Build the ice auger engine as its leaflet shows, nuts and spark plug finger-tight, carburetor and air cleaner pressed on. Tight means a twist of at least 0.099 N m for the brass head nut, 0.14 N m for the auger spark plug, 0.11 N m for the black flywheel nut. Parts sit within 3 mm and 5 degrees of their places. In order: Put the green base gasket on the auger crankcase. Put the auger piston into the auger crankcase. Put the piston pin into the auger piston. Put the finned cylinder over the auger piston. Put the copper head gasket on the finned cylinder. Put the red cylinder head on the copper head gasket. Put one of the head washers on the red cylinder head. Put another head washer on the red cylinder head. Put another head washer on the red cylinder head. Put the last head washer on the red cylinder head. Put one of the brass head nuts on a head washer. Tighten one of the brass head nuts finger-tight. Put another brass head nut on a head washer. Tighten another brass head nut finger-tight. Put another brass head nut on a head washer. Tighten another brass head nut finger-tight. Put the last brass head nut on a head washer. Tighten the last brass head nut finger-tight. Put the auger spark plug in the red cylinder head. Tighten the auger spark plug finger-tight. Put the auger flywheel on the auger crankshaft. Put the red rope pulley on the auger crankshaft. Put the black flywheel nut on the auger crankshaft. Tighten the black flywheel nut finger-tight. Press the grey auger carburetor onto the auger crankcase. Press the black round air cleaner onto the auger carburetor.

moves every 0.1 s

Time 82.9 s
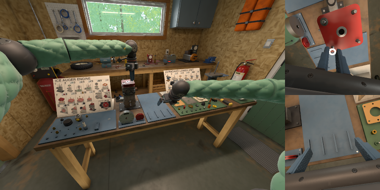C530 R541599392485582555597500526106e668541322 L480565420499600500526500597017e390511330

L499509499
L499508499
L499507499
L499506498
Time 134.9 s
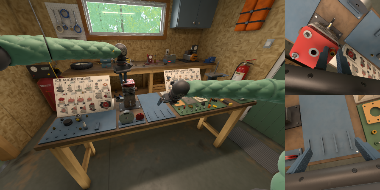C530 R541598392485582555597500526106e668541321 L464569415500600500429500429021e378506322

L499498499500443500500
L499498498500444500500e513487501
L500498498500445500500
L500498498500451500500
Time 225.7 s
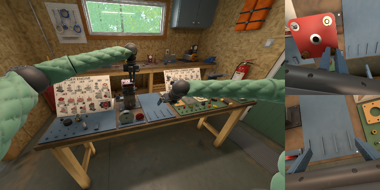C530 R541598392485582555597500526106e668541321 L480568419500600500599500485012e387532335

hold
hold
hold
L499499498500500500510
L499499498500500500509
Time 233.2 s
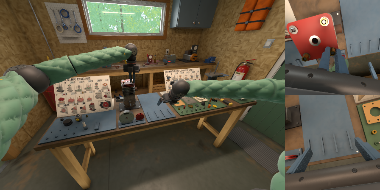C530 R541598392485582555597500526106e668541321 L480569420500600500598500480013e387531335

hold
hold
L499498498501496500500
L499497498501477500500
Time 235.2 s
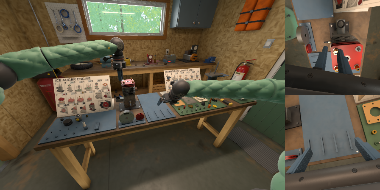C530 R541598392485582555597500526106e668541321 L460561412500600500505500600024e369522323

L472509489500481500500
L473511489500481500500
L471512488500481500500
L472513488500482500500
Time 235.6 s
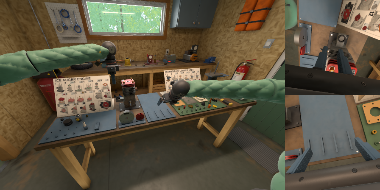C530 R541598392485582555597500526106e668541321 L447566407500600500473500596024e359524316

L472513489500482500500e484506489
L472515489499481500500
L471515489500481500500
L472517488500481500500
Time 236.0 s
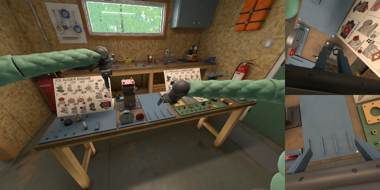C530 R541598392485582555597500526106e668541321 L435573403500600500448500585024e350526309

L471518488500481500500
L472519489500482500500
L472519489500481500500
L472520489500481500500
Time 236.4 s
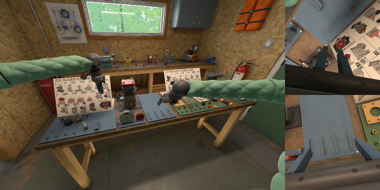C530 R541598392485582555597500526106e668541321 L423582399500600500426500567024e342531302

L472521489500482500500e486510487
L471524488500481500500
L472524489500481500500
L472525489500481500500
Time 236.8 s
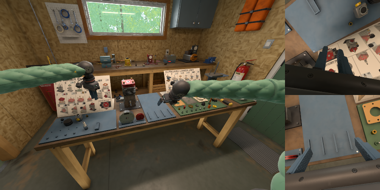C530 R541598392485582555597500526106e669541321 L412592394500600500410500544024e334535294

L472526489500482500500
L472529489500482500500
L472530489500481500500
L475528490500483500500e491512489
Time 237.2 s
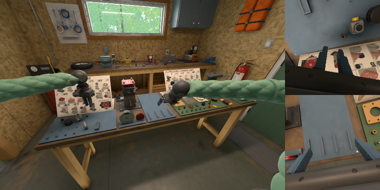C530 R542598392485582555597500526106e669541321 L400605390500600500402500518024e328541286

L477527490500485500500
L483521493500489500500
L489514495500493500500
L495505497
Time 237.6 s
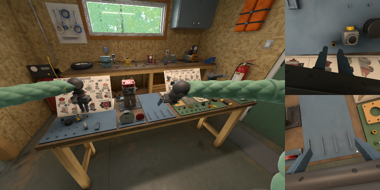C530 R542599392485582555597500526106e669541321 L393615388500600499400500500024e325545282

L498501498500499500500
hold
hold
L499505499500499500500
L499513499501498500500
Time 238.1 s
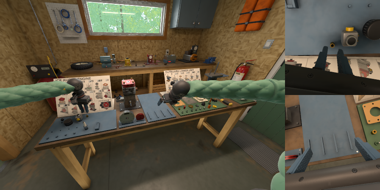C530 R542599392485582555597500526106e669541322 L392616387500600499400500499024e324545281

L500519499501498500500
L500520499500498500500
L500517499
L499511499
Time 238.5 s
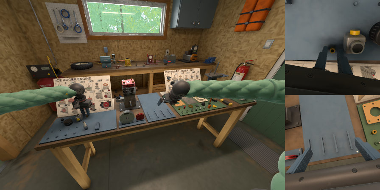C530 R542599392485582555597500526106e669541321 L392625387500600500400500496024e325549282

L499506498
L500503498
L500501499
hold
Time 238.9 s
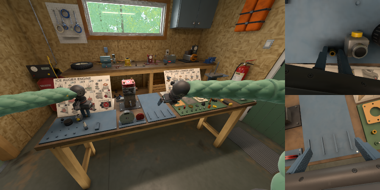C530 R542599392485582555597500526106e669541321 L392627387500600500400500496024e325550282

L499499499501500500482
hold
hold
hold
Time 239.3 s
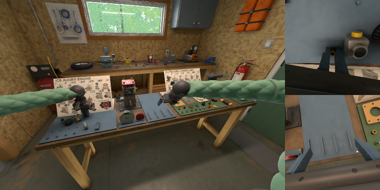C530 R542599392485582555597500526106e669541321 L392627387500600500400500496012e324550282

hold
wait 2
L500489499500499500500
L501478500e505491507
L506469503500496500500e506486508
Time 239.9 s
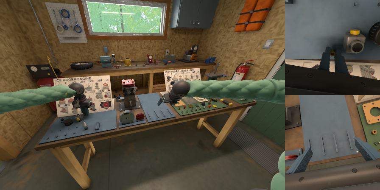C530 R542598392485582555597500526106e669541321 L393621388500600500400500495012e325548282

L512463506500491500500
L518459511500487500500
L523458515499484500500
L526459517500481500500
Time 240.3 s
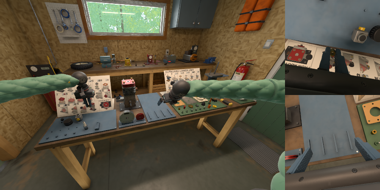C530 R542598392485582555597500526106e669541321 L401604393500600500403500474012e329541288

L527463516500481500500e521482525
L526465516500481500500
L525467516500481500500
L525470516500481500500
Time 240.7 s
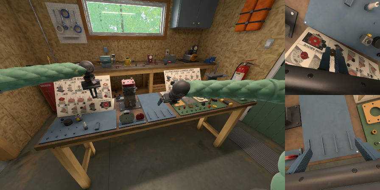C530 R541598392485582555597500526106e669541321 L412590401500600500415500448012e337532297

L525471515500481500500
L526472516501481500500
L526473516501481500500
L526476516500481500500
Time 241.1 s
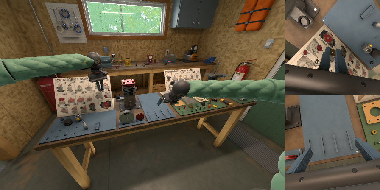C530 R541598392485582555597500526106e668541321 L424579408500600500433500426012e346526305

L526476516500482500500e529487523
L526478516501482500500e530488523
L525480515501481500500e529490521
L525481515500481499500e531492522
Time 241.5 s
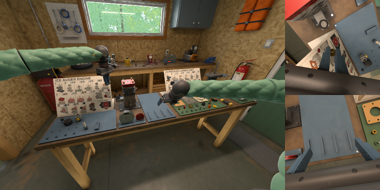C530 R541598392485582555597500526106e668541321 L435570415500600500457500410012e357520313

L525482516500481500500
L525485515500481500500
L526486515501481500500
L526488516501481500500
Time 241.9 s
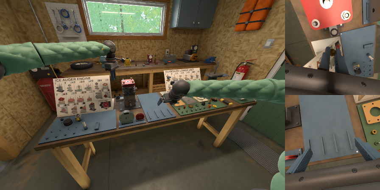C530 R541598392485582555597500526106e668541321 L446564423500600500484500401012e368515320

L526491516500481500500
L525494515500482500500
L524497515501483500500
L519499512501485500500
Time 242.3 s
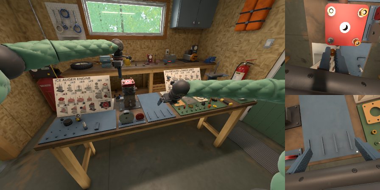C530 R541598392485582555597500526106e668541321 L457563430500600500510500400012e381513326

L513500508500489500500
L507500503
hold
L499498498
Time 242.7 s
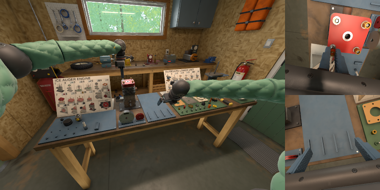C530 R541598392485582555597500526106e668541321 L459563432500600499517500401012e385513328

hold
hold
L500499499500499500500
L500501499
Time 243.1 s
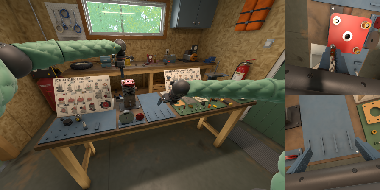C530 R541598392485582555597500526106e668541321 L460563432500600499518500402012e385513328

L500504498501500500500
L500505498501501499500
L499505498
L499504499
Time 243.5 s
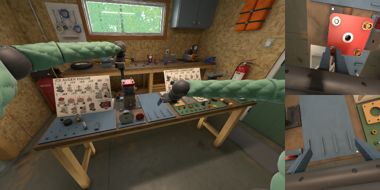C530 R541598392485582555597500526106e668541321 L460566431500600500517500401012e384514328

L499504499
L499503499500513500500
L499501498500535500500
L499499498500550500500
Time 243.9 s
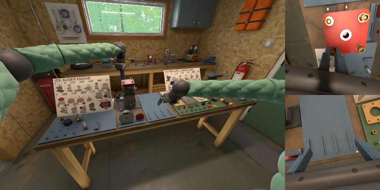C530 R541598392485582555597500526106e668541321 L460567432500600500494500400012e383516329

L499499498500556500500
L499499498500556500500
L499499498500556500500e505512506
L499499498500556500500
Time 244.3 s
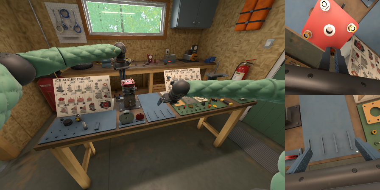C530 R541599392485582555597500526106e668541321 L460568431500600500415500447012e383521330

L499499498500556500500
L499499499500555499500
L499499499500557499500
L499499499500557500500
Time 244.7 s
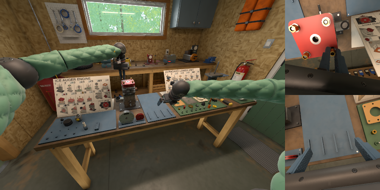C530 R541599392485582555597500526106e668541321 L459568431500600500401500515012e382524331

L499499499500557500500
L499499499500556499500
L499499499500556499500e506508504
L499499499500556499500
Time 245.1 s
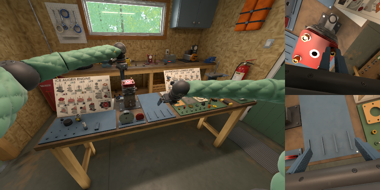C530 R541598392485582555597500526106e668541321 L459568431500600500455500589012e382527331

L499499499500556500500
L499499499500556500500
L499499499500557499500
L499499499500556499500
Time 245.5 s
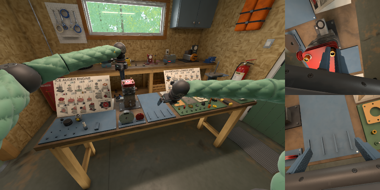C530 R541598392485582555597500526106e668541321 L459568432500600500526500596012e382529332

L500499499500556500500
L500499499500556500500
L500499499500557500500
L500499499500557500500
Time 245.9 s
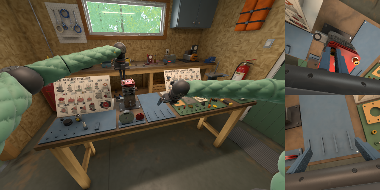C530 R541598392485582555597500526106e668541321 L459568432499600500594500535012e382532333

L500499499500557500500
L500499498500544500500
L499499498500525500500
L499499498500508500500
